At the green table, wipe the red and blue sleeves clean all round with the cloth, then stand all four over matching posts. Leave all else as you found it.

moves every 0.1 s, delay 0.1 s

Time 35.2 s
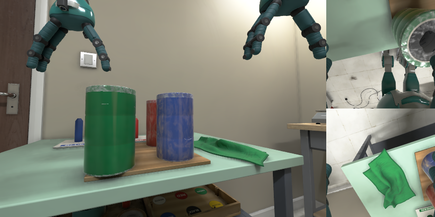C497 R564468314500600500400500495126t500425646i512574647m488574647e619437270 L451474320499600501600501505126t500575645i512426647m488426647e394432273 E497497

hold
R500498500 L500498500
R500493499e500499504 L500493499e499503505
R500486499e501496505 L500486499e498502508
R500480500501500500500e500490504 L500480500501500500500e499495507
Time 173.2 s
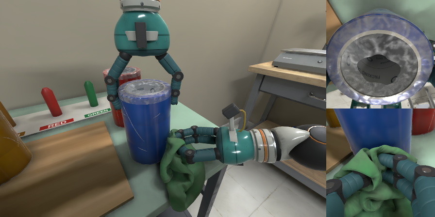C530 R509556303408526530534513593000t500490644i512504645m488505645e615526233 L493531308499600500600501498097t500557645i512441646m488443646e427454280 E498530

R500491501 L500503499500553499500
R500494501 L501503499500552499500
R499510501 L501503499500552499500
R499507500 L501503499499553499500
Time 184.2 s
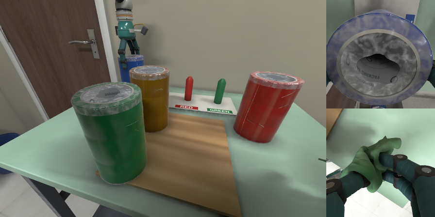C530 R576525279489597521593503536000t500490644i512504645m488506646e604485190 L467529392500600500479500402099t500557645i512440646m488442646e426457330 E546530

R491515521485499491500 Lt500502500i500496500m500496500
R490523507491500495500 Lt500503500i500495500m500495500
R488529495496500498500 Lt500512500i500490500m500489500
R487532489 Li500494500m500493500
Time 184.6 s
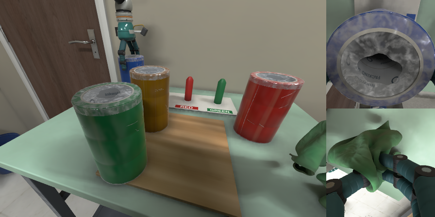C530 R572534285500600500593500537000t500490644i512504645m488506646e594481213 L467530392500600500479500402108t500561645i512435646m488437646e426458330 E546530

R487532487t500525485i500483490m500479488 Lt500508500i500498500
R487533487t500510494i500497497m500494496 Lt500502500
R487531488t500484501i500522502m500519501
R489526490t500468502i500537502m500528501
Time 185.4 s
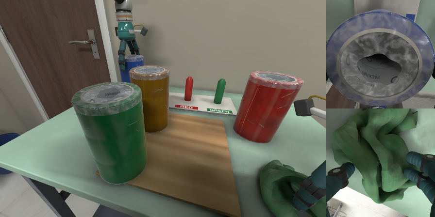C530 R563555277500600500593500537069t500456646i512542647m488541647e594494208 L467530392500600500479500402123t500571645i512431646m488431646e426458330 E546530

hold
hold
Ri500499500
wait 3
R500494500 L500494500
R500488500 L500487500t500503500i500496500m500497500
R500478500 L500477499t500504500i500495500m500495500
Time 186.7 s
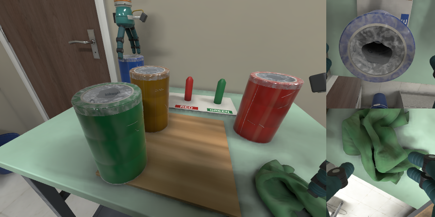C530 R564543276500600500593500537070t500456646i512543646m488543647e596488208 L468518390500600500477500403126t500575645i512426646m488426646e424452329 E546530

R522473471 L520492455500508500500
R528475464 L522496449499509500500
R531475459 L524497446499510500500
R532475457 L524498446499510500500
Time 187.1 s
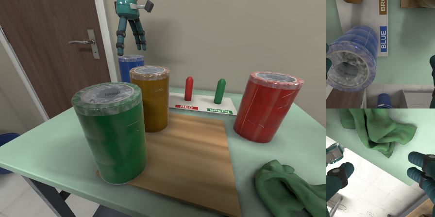C530 R573531265500600501593500537070t500456646i512543646m488543647e603482196 L476513371500600500467500406126t500575646i512426646m488426646e417448325 E546530

R532476458 L523499446499509500500
R532476458 L523499447499509500500e502493499
R532475458 L522498451500509500500
R533475458 L517498461499507500500
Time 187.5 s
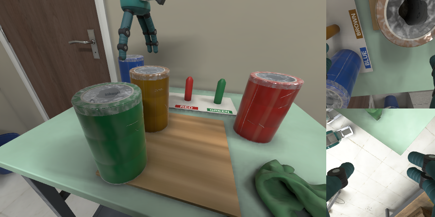C530 R587520246500600501593500537070t500456646i512543646m488543647e609474174 L486513348500600500453500412126t500575646i512426646m488426646e415446324 E546530

R533475458 L511499473499505500500
R532476458 L506500486
R531477459 L503500495
R526480466
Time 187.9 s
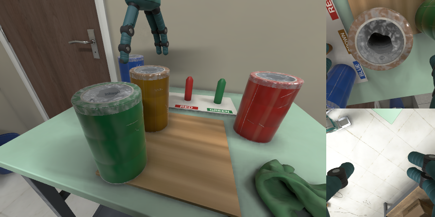C530 R601509227500600501593500537070t500456646i512543646m488543647e608466153 L492512335500600500446500416126t500575646i512426646m488426646e418445325 E546530

R520484474
R512490485
R505497494
R502500499
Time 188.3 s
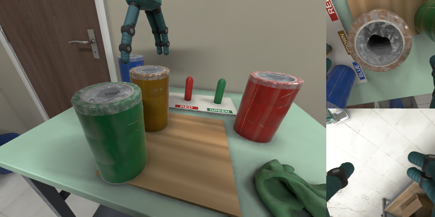C530 R610502215500600501593500537070t500456646i512543646m488543647e605460142 L492512335500600500446500416126t500575646i512426646m488426646e418445325 E546530

hold
hold
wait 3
L500501501
hold
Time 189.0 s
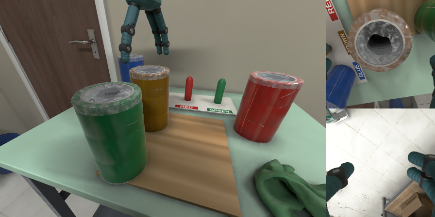C530 R611502215500600500593500537070t500456646i512543646m488543647e605460142 L492512335500600500447500416126t500575646i512426646m488426646e418445325 E546530

hold
hold
L501505500
L502511499t500496499i500505500m500505500
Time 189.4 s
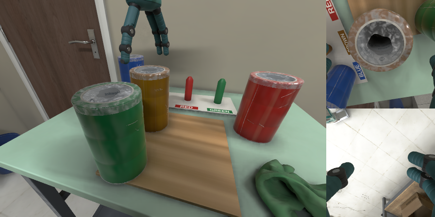C530 R611502215500600500593500537070t500456646i512543646m488543647e605460142 L492512335500600500447500416126t500575646i512426646m488426646e418445325 E546530

R500500500 L503519499t500495500i500506500m500506500
L503525499i500505500m500506500
L502528500t500496500i500505500m500505500
L501525500t500496500i500505500m500505500
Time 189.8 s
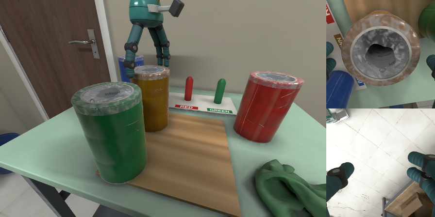C530 R611502215500600500593500537070t500456646i512543646m488543647e605460142 L493521335500600500446500416121t500570646i512432647m488432646e420447326 E546530

L500518500i500505500m500505500
L500511500t500497500i500505500m500505500
L500505500t500497500i500505500m500505500
Lt500497500i500505500m500505500
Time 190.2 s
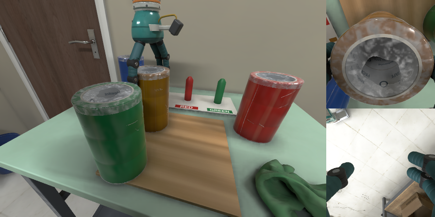C530 R611502215500600500593500537070t500456646i512543646m488543647e605460142 L493528335500600500446500416110t500566646i512439647m488439647e421450327 E546530

Lt500497500i500505500m500505500
Lt500496500i500505500m500505500
Lt500498500i500505500m500501500
Lt500494501i500505501m500505501
Lt500480502i500514501m500515501
Lt500467500i500524500m500525500
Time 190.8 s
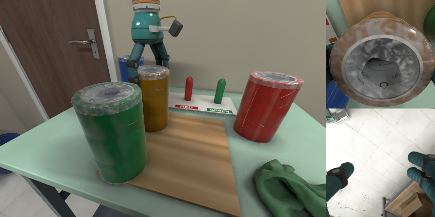C530 R611502215500600500593500537070t500456646i512543646m488543647e605460142 L493529335500600500446500416101t500562646i512444647m488443647e421450327 E546530

Lt500465499i500527499m500528499
Lt500465498i500530499m500530499
Lm500531499
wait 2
L500499500
L500497501
L501490502
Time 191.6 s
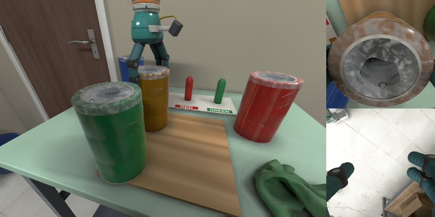C530 R611502215500600500593500537070t500456646i512543646m488543647e605460142 L493528335500600500446500416098t500559646i512444647m488444647e421450327 E546530

L504482505500499500500
L509473512500497500500
L514465522500495500500
L517463532500493500500e518492503
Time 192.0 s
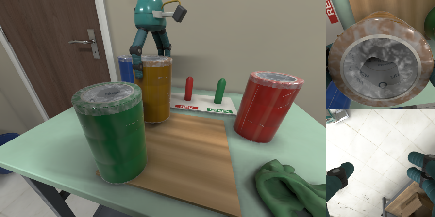C530 R611502215500600500593500537070t500456646i512543646m488543647e605460142 L496520339500600500449500414098t500559646i512444647m488444647e422449327 E546530

L517463540500492500500e523490503
L514464544500492500500
L509465546500491500500
L503470548501490500500
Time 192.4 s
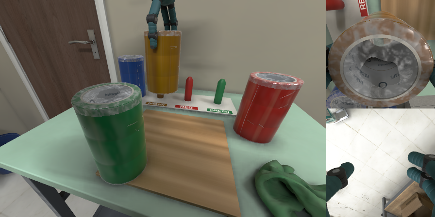C530 R611502215500600500593500537070t500456646i512543646m488543647e605460142 L502505357500600499460499408098t500559646i512444647m488444647e431446329 E546530

L498475550501490500500
L493485549501491500500
L490493544501492500500
L490498532501494500500
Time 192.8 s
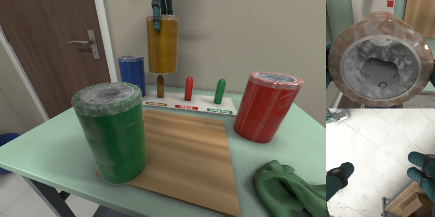C530 R611502215500600500593500537070t500456646i512543646m488543647e605460142 L501497378500600499473499404098t500559646i512444647m488444647e442446330 E546530

L493499519501496500500
L496499508501498500500
hold
hold
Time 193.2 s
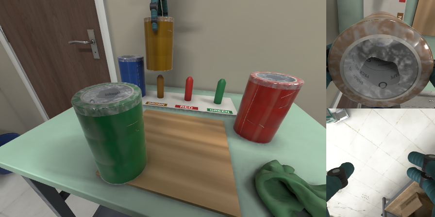C530 R611502215500600500593500537070t500456646i512543646m488543647e605460142 L498497385500600500478500402098t500559646i512444647m488444647e448447331 E546530

hold
L500503500
L500508500
L500514499
L500520499
